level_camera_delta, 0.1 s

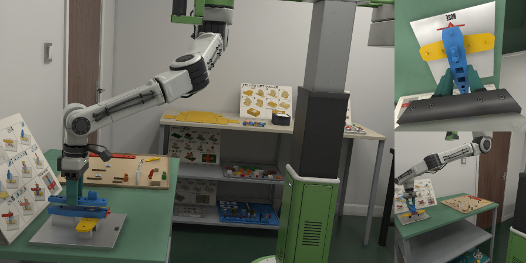R -307 433 1113, -1 100 0, 0 0 -100, 35. Base. Camera 528, 1 20 98, 100 -7 0

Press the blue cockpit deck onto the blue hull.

R500508501500500500465 B500500500
